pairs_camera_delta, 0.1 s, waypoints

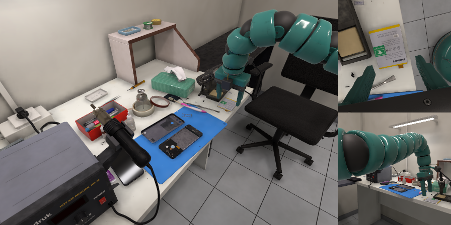R 231 -54 720, 11 69 72, 77 40 -50, 70. Camera 472, -2 -77 -64

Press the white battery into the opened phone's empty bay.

position x=-1 y=+5 z=+5 rotation rx=-0.1 ry=-0.2 rz=-0.3 grip=+1
